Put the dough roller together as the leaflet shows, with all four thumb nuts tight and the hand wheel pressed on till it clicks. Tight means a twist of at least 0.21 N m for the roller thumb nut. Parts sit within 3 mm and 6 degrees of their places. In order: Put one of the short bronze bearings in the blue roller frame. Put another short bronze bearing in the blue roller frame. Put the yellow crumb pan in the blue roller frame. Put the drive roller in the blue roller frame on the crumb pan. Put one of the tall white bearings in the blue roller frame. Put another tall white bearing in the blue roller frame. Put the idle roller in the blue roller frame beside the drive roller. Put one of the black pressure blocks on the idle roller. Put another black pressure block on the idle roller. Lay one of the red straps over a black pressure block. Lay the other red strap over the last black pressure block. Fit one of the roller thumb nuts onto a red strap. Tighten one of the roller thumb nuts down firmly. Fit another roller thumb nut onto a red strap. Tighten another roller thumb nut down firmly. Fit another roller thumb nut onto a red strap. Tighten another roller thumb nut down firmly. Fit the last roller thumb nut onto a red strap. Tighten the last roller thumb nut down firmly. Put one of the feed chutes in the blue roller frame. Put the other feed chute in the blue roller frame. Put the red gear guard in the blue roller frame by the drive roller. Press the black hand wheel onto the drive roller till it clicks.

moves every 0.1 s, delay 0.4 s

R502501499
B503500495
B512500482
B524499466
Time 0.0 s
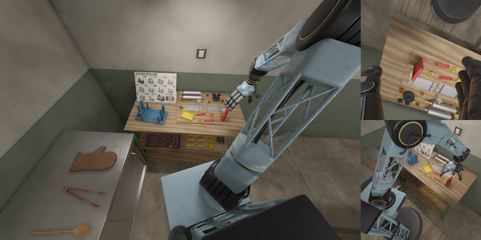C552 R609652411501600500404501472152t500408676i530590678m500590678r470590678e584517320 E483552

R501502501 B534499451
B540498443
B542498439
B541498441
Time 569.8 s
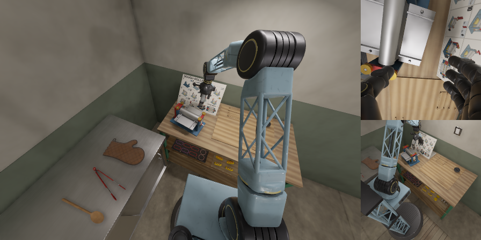C552 R551668433499600501536499593104t500434676i530562678m500562678r470562678e563536333 E517552

R567513493500494500500t500501500i500501500m500500499r500501500
R567512493501494500500t500502500i500499500m500499500r500499500
R566512493500494499500t500500499i500501500m500502500r500501500
R566512492500494499500
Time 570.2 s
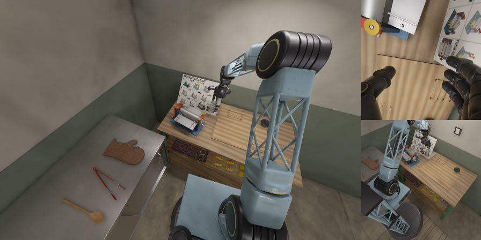C552 R579672429499600501527500596100t500436676i530559678m500559678r470559678e577538333 E517552

R566513492500493500500t500499500
R567512492500493500500
R567513492500494500500e529515500
R566513493501494500500e529516499
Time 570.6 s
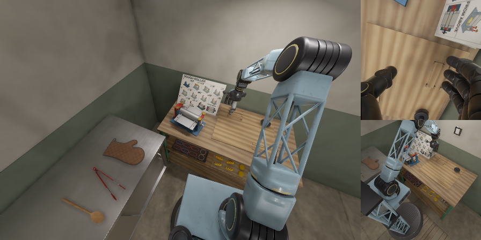C552 R607677426499600500517500598096t500439676i530559678m500559678r470559678e592542333 E517552

R566513493501494499500e527518499
R566513492500494499500
R566513492500493500500
R566514493501493500500
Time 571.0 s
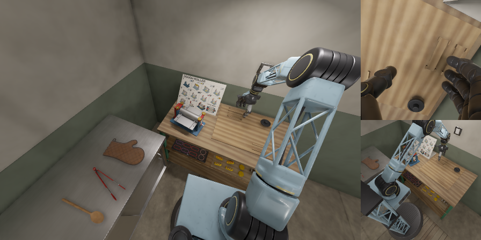C552 R635683422499600500507500600098t500438676i530559678m500559678r470559678e608549331 E517552

R566517493501493500500
R563520493500492499500
R556526494500493499500
R545530495501495499500
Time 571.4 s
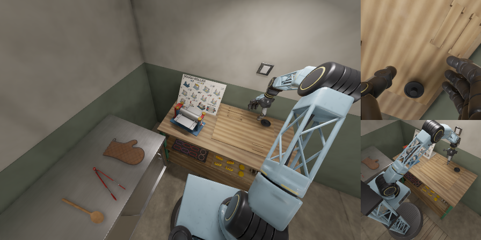C552 R660687419499600500499500600098t500438676i530559678m500559678r470559678e624559330 E517552

R528529497501497499500
R512524499500498499500
R502515501
R500508501
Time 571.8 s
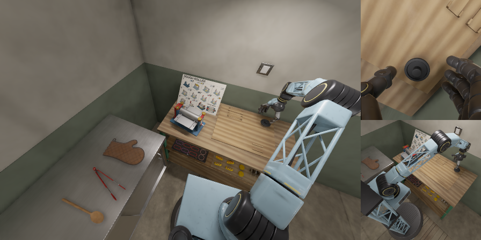C552 R689695416499600500486500599098t500438676i530559678m500559678r470559678e638575329 E517552

hold
R501502499
hold
hold
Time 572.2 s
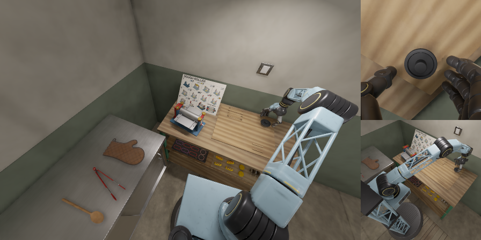C552 R697705415499600500483500598098t500438676i530559678m500559678r470559678e642584330 E517552

hold
hold
R501502501
hold
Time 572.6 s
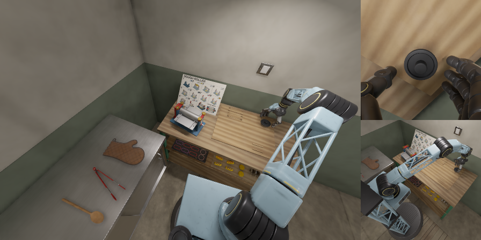C552 R697706415499600500483500598098t500438676i530559678m500559678r470559678e642584330 E517552

hold
R501502500
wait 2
R501505500501500500500
R501509499
R501514498
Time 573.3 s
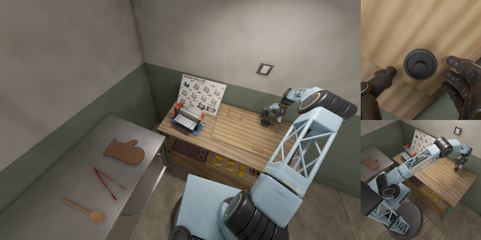C552 R697706415499600500483500599098t500438676i530559678m500559678r470559678e642584330 E517552

R501516500
R501516500
R501513500
R501510500
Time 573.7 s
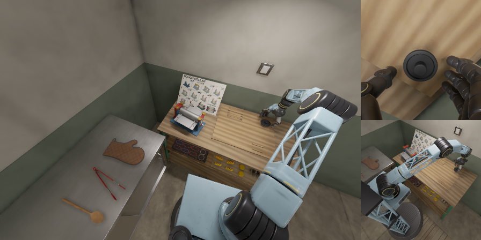C552 R697708415499600501483499599098t500438676i530559678m500559678r470559678e643585330 E517552

R501506501
hold
hold
hold
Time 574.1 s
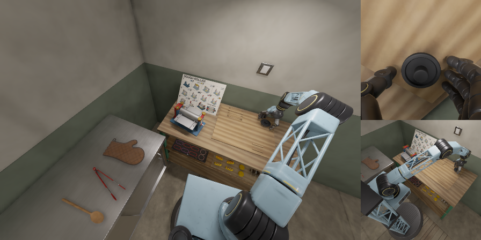C552 R696714415499600501483499599098t500438676i530559678m500559678r470559678e643588331 E517552

Rt500504500i500497500m500497500r500497500
Rt500506500i500495500m500495500r500496500
Rr500496500
Ri500495500m500495500r500496500
Ri500495500m500495500r500495500
Rt500502500i500495500m500495500
